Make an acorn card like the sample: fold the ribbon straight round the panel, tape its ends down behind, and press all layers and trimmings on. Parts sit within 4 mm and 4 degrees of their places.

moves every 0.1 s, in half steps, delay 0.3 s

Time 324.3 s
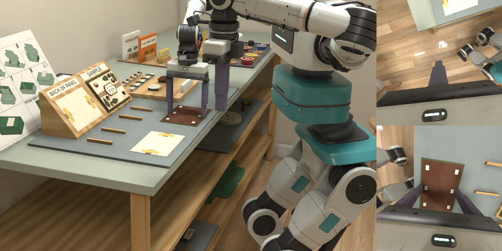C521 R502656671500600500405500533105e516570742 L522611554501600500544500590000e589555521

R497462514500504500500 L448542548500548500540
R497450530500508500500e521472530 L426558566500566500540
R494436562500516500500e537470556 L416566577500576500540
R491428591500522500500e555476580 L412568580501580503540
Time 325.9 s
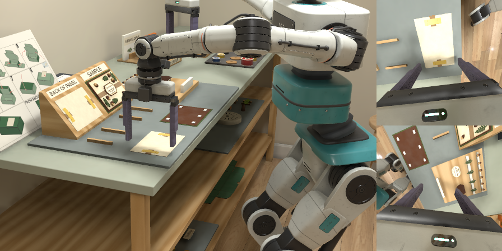C521 R497612723500600499430501572105e547563776 L477651595501600500595499469121e538567556

L500502500
L500514500
L501526498
L501526498
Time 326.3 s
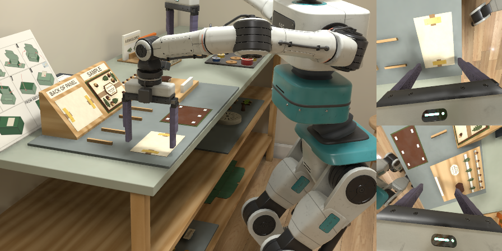C521 R497611724500600500431500572105e548563776 L477651595500600500595500469121e539567555

L500520500
L500514500
L500510500500500500486
hold
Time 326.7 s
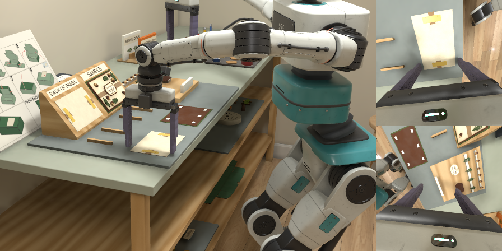C521 R496611724500600500431500572105e547563776 L477655595500600500595500469121e538569555

hold
hold
hold
hold
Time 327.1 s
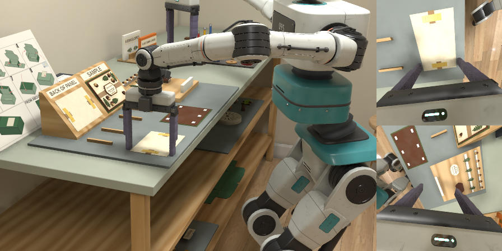C521 R497611724500600500431500572105e547563776 L477657595500600500595500469111e538570555

L499502484
L496502467
L495502451
L494502439500502500500
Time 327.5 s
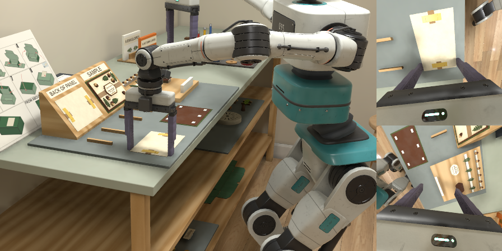C521 R497611724500600500431500572105e547563776 L477657595500600500595500469110e538570555

L494502435
L494502435
L495502446
L495500460
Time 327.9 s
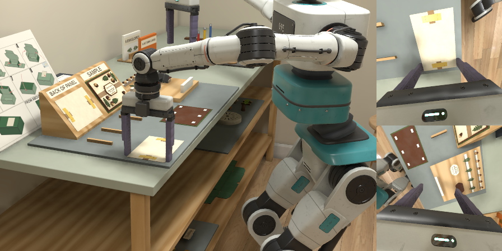C521 R497611724500600500431500572105e547563776 L476657583500600500595500468110e540571551

L497500479
L499500493500500500510
L500500500500500500507
hold
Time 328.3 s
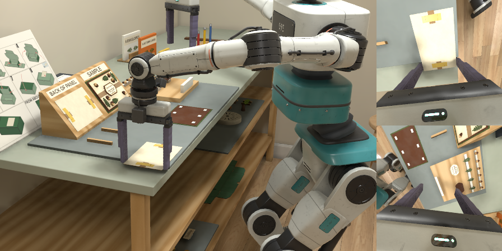C521 R497611724500600500431500572105e547563776 L475657573500600500595500468110e543572547

hold
hold
L500502500
L500504500
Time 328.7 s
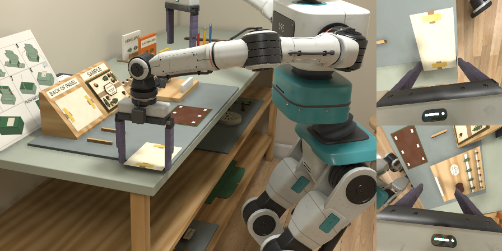C521 R497611724500600500431500572105e547563776 L475657573500600500595500468117e543572547

L500504500
L500502500500500500489
hold
hold
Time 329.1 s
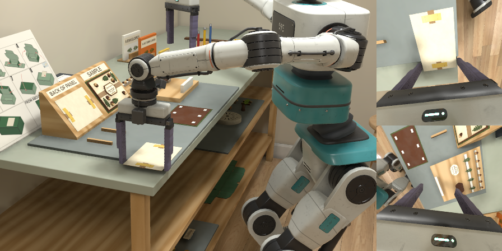C521 R497611724500600500431500572105e547563776 L475658573500600500595500468117e543573547

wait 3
R497498488492494498523 L500488500
R496496471479488497500 L501474507504498500500
R494490448463478498500e506506505 L509460531521494503500
R492486429449470500500e509512509 L518450558540488504500e538490458
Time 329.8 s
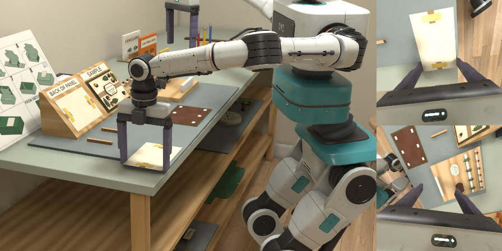C521 R497611724500600500431500572105e547563776 L475658573500600500595500468110e543573547

R491484418439466502500 L524444578557482506500e546504447
R490484415435466506500 L526444593565482503500e554520444
R489484412435466511500 L527442595569482500500e549534450
R491484413436468513500 L529440596572484499500e549544455
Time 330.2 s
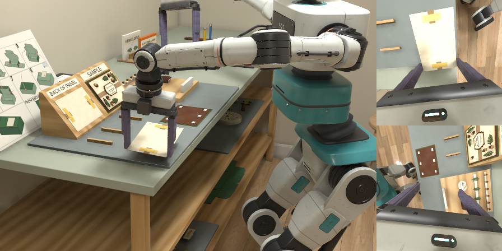C521 R495609714504597475421518558128e548565777 L477650579497599515596507473110e547570542

R491484413434472517500 L529442596572484497500e543550463
R490484415432476520500e501520503 L527442595572486495500e537554474
R490484415431480522500e488538497 L528442598571488492500e531560482
R489482412432484525500 L529442596571490492500e526566488
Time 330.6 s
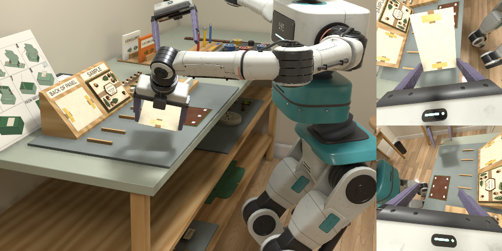C521 R493605692511570430407533517128e548571778 L484635602490575565598517496110e558577531

R491486404433488528500 L528444594571494492500e516572499
R494484397436494527500 L525446586566496492500
R501488389451498518500 L517458566553496492500
R508494388470500512500 L512474544534498494500
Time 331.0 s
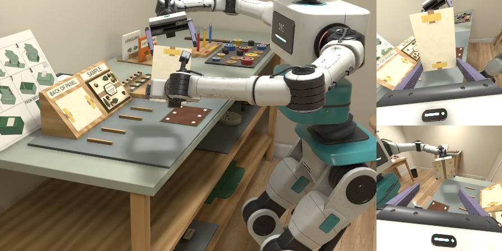C521 R491601673515529406402517490128e545579777 L490623623486533593599509512110e565589526

R512496412486500506500 L507488521517500497500
R511498445 L504496506
R506498474
R504500491
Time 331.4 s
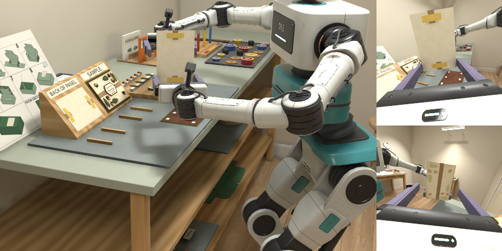C521 R491599652515502401401501485128e535590769 L493615636485502599599500515110e566602529

hold
hold
R503500475
R508502453
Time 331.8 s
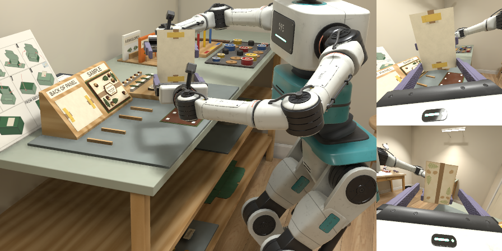C521 R492599644515500401401500485128e532591766 L493615636485500599599500515110e566604529

R508502455
R505500471e486498484
R503500484e491494491
R501500489500500500478
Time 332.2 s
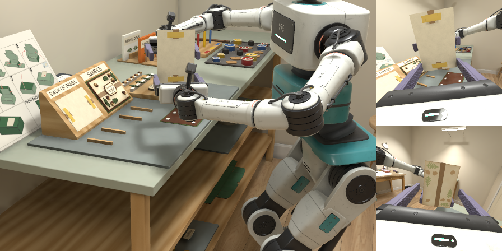C521 R493599638515500401401500485128e530592764 L493615636485500599599500515110e566603529

hold
hold
hold
hold
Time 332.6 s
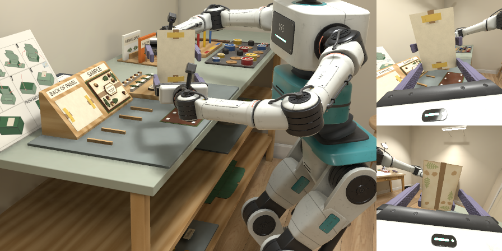C521 R494599634515500401401500485128e528592761 L493615636485500599599500515110e566604529

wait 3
L500500500502500501516
R500500500
hold
hold
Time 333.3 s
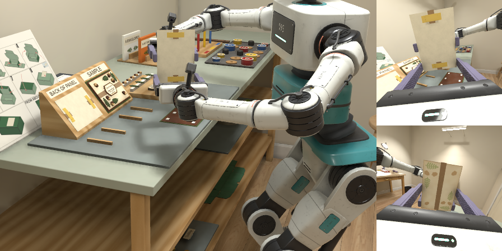C521 R494599634515500401401500485110e528592761 L493615636485500599599499515110e566604529

hold
hold
L501500494
R501500503 L502500481
